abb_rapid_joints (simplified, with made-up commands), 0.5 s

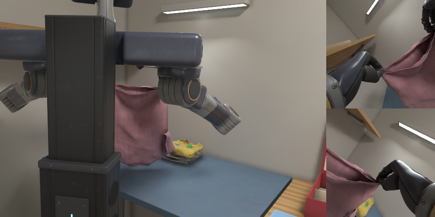R joints 31 68 -52 133 20 -102 49, 470 -109 397, 59 6 -80, 80 9 60, 0, tips 13 51 120, 21 52 124, 4 57 127, -13 49 121, -27 51 109. L joints 51 76 -55 138 38 -87 54, 447 128 398, 59 -13 -80, -78 17 -60, 0, tips 16 -50 119, 17 -59 125, 4 -54 123, -12 -53 122, -27 -54 110. Torso joints 581. Base. Camera -725 -276 484, 98 14 -16, 14 -99 4
T_ROB_R: MoveAbsJ [31.4,67.6,-51.9,133.2,20.3,-101.8,48.7], v10, fine, tool0;
T_ROB_R: g_MoveTo 0.0;
T_ROB_R: Set_thumb [12.5,50.6,120.0];
T_ROB_R: Set_index [20.7,51.8,124.3];
T_ROB_R: Set_middle [3.8,57.5,126.6];
T_ROB_R: Set_ring [-12.7,48.5,121.5];
T_ROB_R: Set_little [-27.2,51.3,109.2];
T_ROB_L: MoveAbsJ [50.6,75.9,-55.4,138.3,38.3,-87.5,54.4], v10, fine, tool0;
T_ROB_L: g_MoveTo 0.0;
T_ROB_L: Set_thumb [16.4,-50.2,119.3];
T_ROB_L: Set_index [17.1,-58.5,124.8];
T_ROB_L: Set_middle [4.1,-54.2,123.4];
T_ROB_L: Set_ring [-12.2,-53.0,121.9];
T_ROB_L: Set_little [-27.2,-54.1,109.5];
Set_torso [580.9];
Set_base [0.0,0.0,0.0];

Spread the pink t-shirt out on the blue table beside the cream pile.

T_ROB_R: MoveAbsJ [29.4,71.9,-48.9,136.4,19.4,-109.6,51.1], v80, fine, tool0;
T_ROB_R: Set_thumb [19.0,72.1,107.2];
T_ROB_R: Set_index [19.5,36.8,116.7];
T_ROB_R: Set_middle [4.2,44.6,119.9];
T_ROB_R: Set_little [-27.1,51.3,109.2];
T_ROB_L: MoveAbsJ [49.4,77.3,-52.6,136.8,40.1,-84.4,52.4], v60, fine, tool0;
T_ROB_L: Set_thumb [18.9,-69.5,108.4];
T_ROB_L: Set_index [19.4,-39.4,116.8];
T_ROB_L: Set_middle [4.3,-49.0,120.7];
T_ROB_L: Set_ring [-12.2,-53.7,121.9];
T_ROB_L: Set_little [-27.1,-54.1,109.5];
Set_base [0.2,-0.1,0.0];
